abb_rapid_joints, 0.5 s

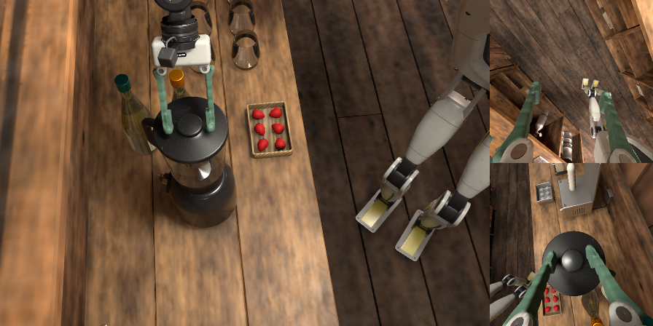R joints -22 128 39 80 -45 38 87, 681 -454 390, 42 39 -82, 68 -74 0, 62. L joints 2 144 25 102 -73 48 131, 471 440 433, 0 0 -100, 0 -100 0, 124. Torso joints 527. Camera 983 -73 1204, -34 -27 -90, -63 78 0
T_ROB_R: MoveAbsJ [-22.0,128.5,39.5,79.6,-45.0,38.2,87.3], vmax, fine, tool0;
T_ROB_R: g_MoveTo 62.5;
T_ROB_L: MoveAbsJ [1.7,143.8,25.5,102.2,-72.6,47.8,131.3], vmax, fine, tool0;
T_ROB_L: g_MoveTo 124.0;
Set_torso [526.9];

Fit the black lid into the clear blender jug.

T_ROB_R: MoveAbsJ [-19.8,129.1,38.9,78.6,-46.7,40.2,86.8], vmax, fine, tool0;
T_ROB_R: g_MoveTo 80.1;
T_ROB_L: MoveAbsJ [1.8,143.7,25.5,102.3,-72.6,47.8,131.3], vmax, fine, tool0;
